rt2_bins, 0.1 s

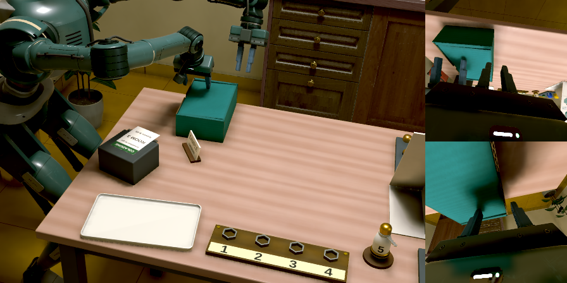R 476 27 91, 2 47 -88, -100 5 0, 62. L 611 75 136, -5 -48 -88, 98 -18 4, 22. Base. Camera 781 -1567 977, -13 82 -56, 98 18 4

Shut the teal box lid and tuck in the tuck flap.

0 131 118 138 129 128 128 193 123 120 133 129 116 98 129 128 128 128
